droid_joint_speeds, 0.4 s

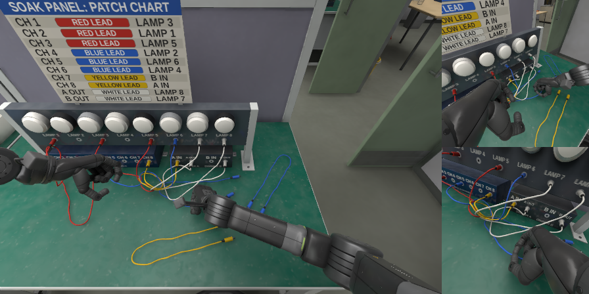R joints 32 13 -71 92 5 -58 82, 405 101 820, -2 40 -91, 100 6 0, 0, tips 19 39 107, 19 50 108, 7 45 62, -10 42 56, -22 42 51. L joints 31 89 -46 121 104 -39 13, 349 278 1029, -21 -46 -87, -95 31 6, 13, tips 18 -27 107, 17 -66 108, 7 -44 75, -10 -40 66, -22 -39 59. Torso joints 393. Base. Head 0 47. Camera 70 3 1485, 68 0 -73, 0 -100 0

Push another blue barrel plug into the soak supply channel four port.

[0.37, 0.17, -0.29, 0.02, 0.87, 0.46, -0.83, 1.00, 0.003, 0.013, -0.011, 0.004, -0.011, -0.013, 0.000, 0.000, 0.000, 0.002, 0.003, -0.001, 0.000, 0.000, 0.000, 0.00, 0.00, 0.00, 0.00, 0.00, 0.00, 0.00, 0.86, 0.000, 0.000, 0.000, 0.000, 0.000, 0.000, 0.000, 0.000, 0.000, 0.000, 0.000, 0.000, 0.000, 0.000, 0.000, 0.000, 0.000, 0.000, 0.000, 0.00, 0.00]
